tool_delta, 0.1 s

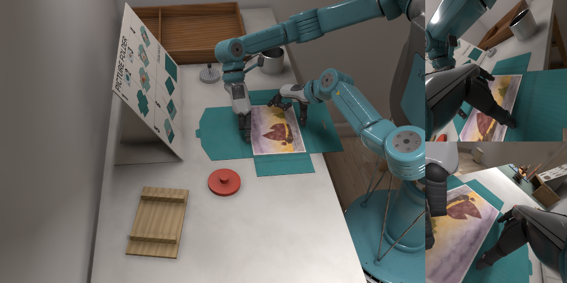R 79 912 972, 10 99 0, 7 0 -100, 71, tips 15 -12 123, 16 104 124, 6 44 74. L 204 904 1018, -14 99 8, 80 16 -58, 72, tips 15 12 123, 16 -106 124, 6 -44 75. Base. Camera 931, -1 71 71, 100 2 0

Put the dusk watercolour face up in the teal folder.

R502500505500500500500t500501500i500501500m500500500 L498499505500500500501t499500500i500500500m500500499 B500500500
